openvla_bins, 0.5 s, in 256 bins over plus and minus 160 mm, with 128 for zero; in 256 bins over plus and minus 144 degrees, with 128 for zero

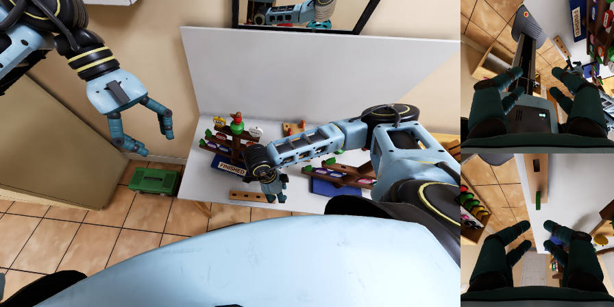R 175 138 554, 47 54 69, 17 -83 53, 19, tips 19 -18 131, 19 17 131, -19 18 131, -19 -18 131. L -165 -31 330, 29 72 63, 73 -59 34, 43, tips 19 29 131, 19 -30 131, -19 -30 131, -19 29 131. Base. Head -14 60. Camera 661, 0 -50 -87

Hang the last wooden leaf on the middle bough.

130 135 140 129 128 126 44 128 128 128 128 128 128 128 128 128 128 128 128 128 128 128 128 128 128 98 128 128 128 128 128 128 128 128 128 128 128 128 128 128 128 128 128
